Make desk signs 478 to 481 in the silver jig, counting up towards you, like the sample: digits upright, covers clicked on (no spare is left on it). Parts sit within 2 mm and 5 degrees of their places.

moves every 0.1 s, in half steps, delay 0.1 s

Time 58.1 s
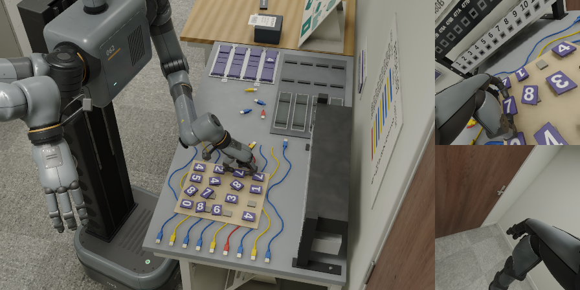C547 R424703402500600500531500405096t517487622i529606623m506607625r482607621e339676465 L513820517500600499400500507019t517479608i526430609m506456575r487460566e458777604

Lt501497499m500500497r500500497
L500496500t501496499i500504499
L501482503m500500497r500500497
L503466508t500496499m500500497r500500497
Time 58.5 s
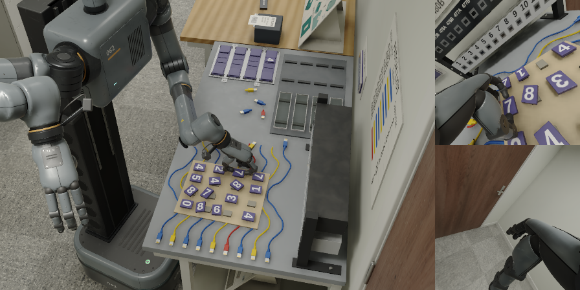C547 R424703402500600500531500405096t517487622i529606623m506607625r482607621e339676465 L513818517499600499400500508018t517478607i526430609m506456571r487460563e457777604

L509458533500498500500t500495499i499505498m500500497
L516456560i499506498m500500497r500499498
L522466590t501494499i500507498m500500497r500499498e493490572
L527476612e487484589
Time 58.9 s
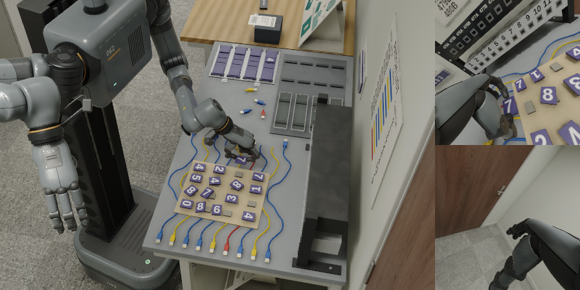C547 R424703402500600500531500405096t517487622i529606623m506607625r482607621e339676465 L516809530500600499400500507018t517478608i526430609m506456567r487459560e456776614

L530486620500498500500m500500497r500499497e478476594
L529494622e475470592
L531498623e472462593
L531498623t501493498m500499499r500499499e468456587
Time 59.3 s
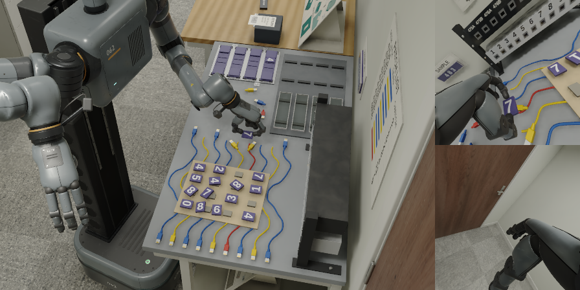C547 R424703402500600500531500405096t517487622i529606623m506607625r482607621e339676465 L523808557500600499400500506018t517478608i526431609m506456565r487458557e450769635

L531498623503498499500e467450580
L530500625e467446575
L531500623500498500500e467446566
L530500625500496500500e466444559
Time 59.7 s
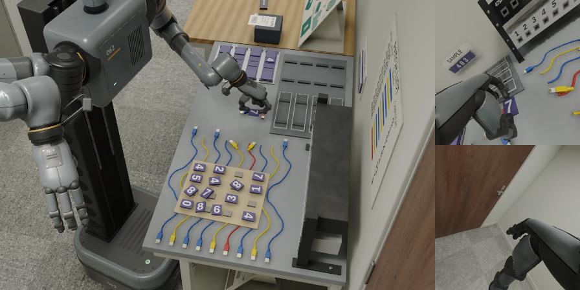C547 R424703402500600500531500405096t517487622i529606623m506607625r482607621e339676465 L530807584500600499400500505019t517478608i526431609m506455564r486457557e443757652

L530500625
L529500622
L530500625
L530500625503498499500
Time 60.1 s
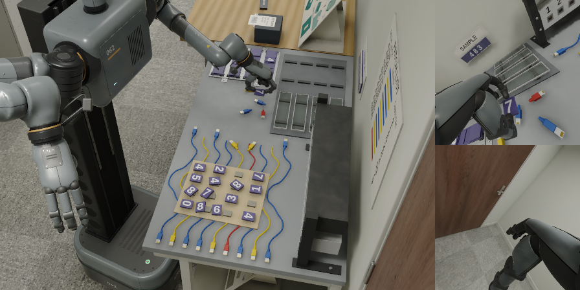C547 R424703402500600500531500405096t517487622i529606623m506607625r482607621e339676465 L536807612500600499400500504018t517478608i526431609m506455564r486457557e437745662

L530500625e494446532
L529500622500498500500
L529502622
L529506617501498498500
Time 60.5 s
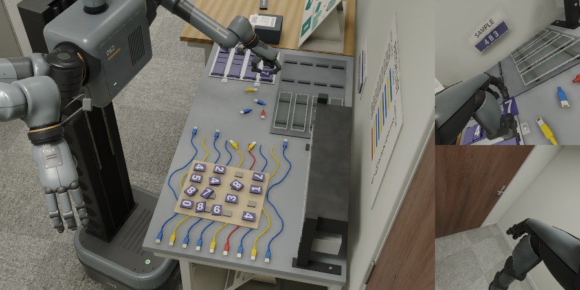C547 R424703402500600500531500405096t517487622i529606623m506607625r482607621e339676465 L542808635500600500400500503018t517478608i526431609m506455564r486457557e437736667

L525512607
L521518592
L518526570
L513534548
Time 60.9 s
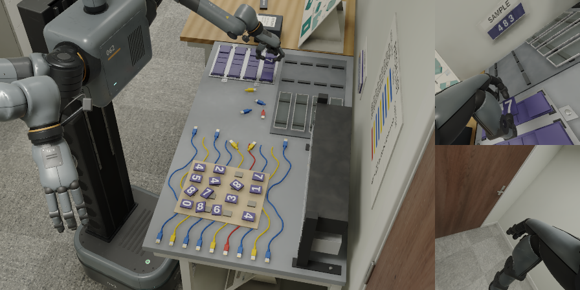C547 R424703402500600500531500405096t517487622i529606623m506607625r482607621e339676465 L548812659500600500400500502018t517478608i526431609m506455564r486457557e442728670

L506534525
L500528509
L499516502
hold
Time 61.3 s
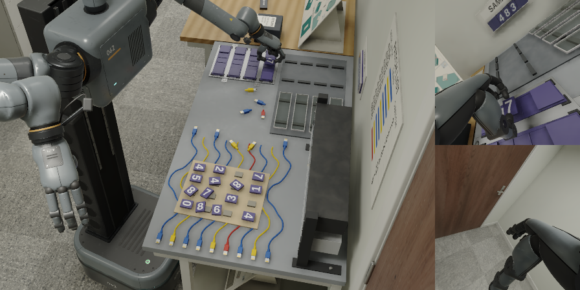C547 R424703402500600500531500405096t517487622i529606623m506607625r482607621e339676465 L549818663500600500400500502018t517478608i526431609m506455564r486457557e444730670

hold
hold
L498502499489500504500
L498504499480502506500
L500508500485502504500
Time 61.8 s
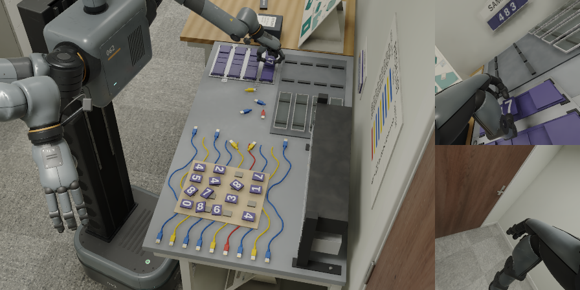C547 R424703402500600500531500405096t517487622i529606623m506607625r482607621e339676465 L548818662499600497400499502018t517478608i526431609m506455564r486457557e445729670

L502510501
L501510498
L500508500
hold
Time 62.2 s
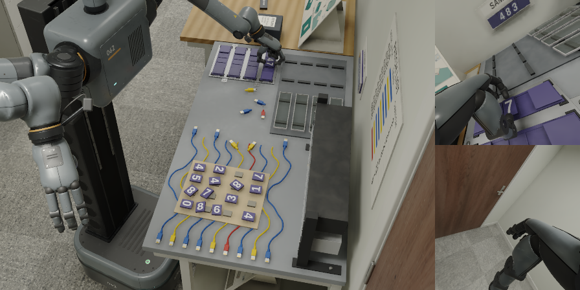C547 R424703402500600500531500405096t517487622i529606623m506607625r482607621e339676465 L549820662498599490400498503019t517478608i526431609m506455564r486457557e449726670

hold
hold
L497500501
L496498503
L497500501
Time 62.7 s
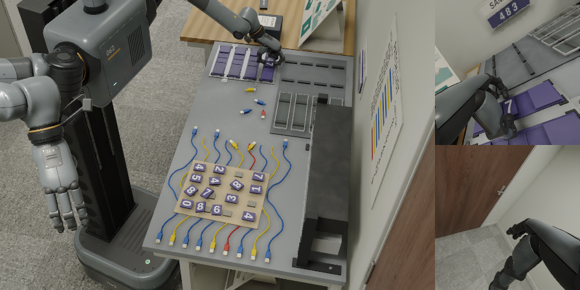C547 R424703402500600500531500405096t517487622i529606623m506607625r482607621e339676465 L548820662498599490400498503019t517478608i526431609m506455564r486457557e449726671

hold
L500502500
L500504500
hold
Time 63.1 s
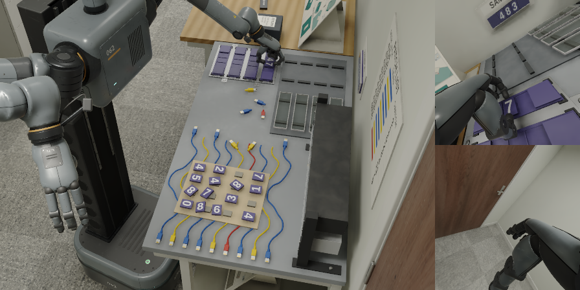C547 R424703402500600500531500405096t517487622i529606623m506607625r482607621e339676465 L548821662498599490400498503019t517478608i526431609m506455564r486457557e449726670

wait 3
L500502500
hold
hold
Lt501496499i500503499
Lt500501500i500501500
L500500500i500499500
L500496500t500502500i500498500
L499484497500502500500t500503500i500497500
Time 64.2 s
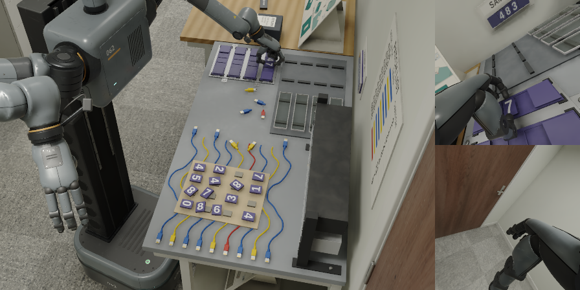C547 R424703402500600500531500405096t517487622i529606623m506607625r482607621e339676465 L548821662497599490400498503020t517479608i526430609m506455564r486457557e449726671

L499472488t500502500i500497500m500501504r500501503
L493464463500504500500m500500506r500502506
L485462438502506501500m500500506r500502507
L480468411502510501500m500500506r500501505
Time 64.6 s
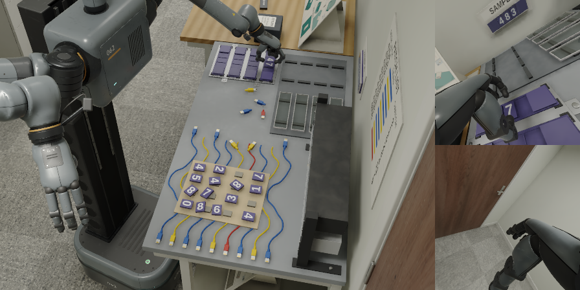C547 R424703402500600500531500405096t517487622i529606623m506607625r482607621e339676465 L547816658497599490400498505023t517481608i526427609m506456567r487458560e447723671

L476478391503512499500m500501505r500501504e476520495
L473490383501512498500
L473496379500512500500
L475498380500512500500
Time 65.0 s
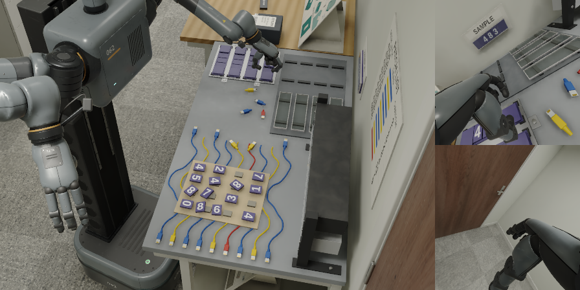C547 R424703402500600500531500405096t517487622i529606623m506607625r482607621e339676465 L541810633497600492401498514023t517481608i526427609m506457574r487460566e440731669

L475500380501512498500
L473502379503512499500
L472500376502514501500
L473500379500514500500
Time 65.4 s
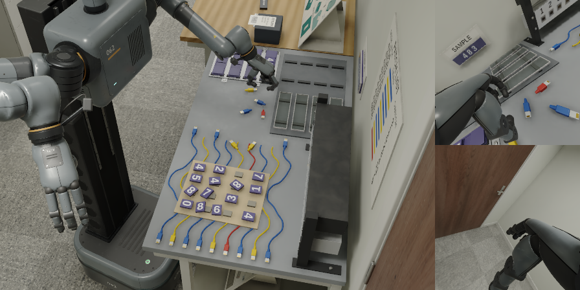C547 R424703402500600500531500405096t517487622i529606623m506607625r482607621e339676465 L536810609497600494402499522023t517481608i526427609m506457574r487460566e440739665

L473500379501512498500e527550466
L471500378501512498500
L473502379500514500500
L473500379500514500500
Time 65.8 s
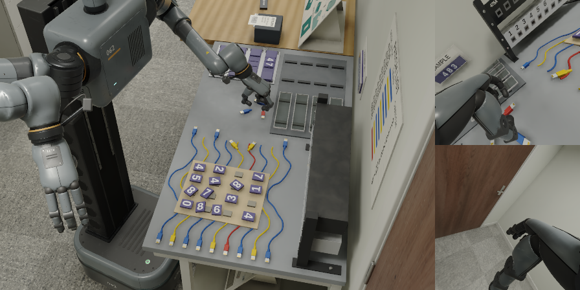C547 R424703402500600500531500405096t517487622i529606623m506607625r482607621e339676465 L529810579498600496405499532023t517481608i526427609m506457574r487460566e448754655

L471500378501512498500
L471500378501512498500
L473500379500512500500e543544427
L473500379500514500500
